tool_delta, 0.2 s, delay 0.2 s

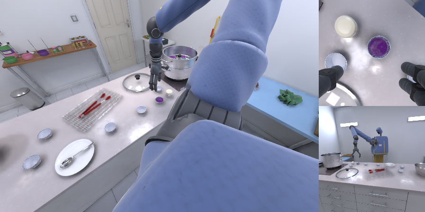R -20 489 660, 0 100 1, -32 1 -95, 98, tips 0 -61 177, 15 60 178, -15 60 178. Base. Head -62 48. Camera 664, 0 75 66, 100 0 0

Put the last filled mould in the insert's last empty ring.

R529520575499501498501t500500500i500501500m500500500 E501500
